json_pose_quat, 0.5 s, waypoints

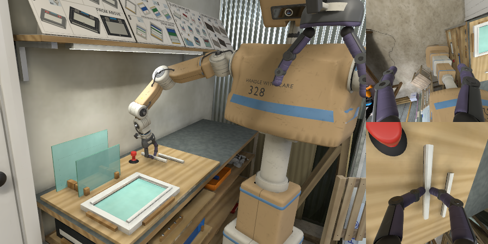R 128 -619 56, -39 -11 -92, -89 -23 40, 7, tips 0 -11 145, 0 12 146. L 394 210 564, 0 0 -100, 0 -100 0, 126, tips 0 75 146, 0 -74 147. Base. Camera 879 355 607, -68 -68 -28, -72 70 4
{"right": {"position": [0.128, -0.619, 0.056], "rotation": [0.165, 0.773, -0.600, -0.124], "gripper": 0.007, "thumb": [0.000, -0.011, 0.145], "index": [0.000, 0.012, 0.146]}, "left": {"position": [0.394, 0.210, 0.564], "rotation": [0.000, -1.000, 0.000, 0.001], "gripper": 0.126, "thumb": [0.000, 0.075, 0.146], "index": [0.000, -0.074, 0.147]}, "base": [0.000, 0.000, 0.000]}

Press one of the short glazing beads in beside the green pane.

{"right": {"position": [0.254, -0.474, 0.074], "rotation": [0.165, 0.773, -0.600, -0.126], "gripper": 0.000, "thumb": [0.000, 0.002, 0.139], "index": [0.000, -0.009, 0.136]}, "left": {"rotation": [0.000, -1.000, 0.000, 0.002]}}
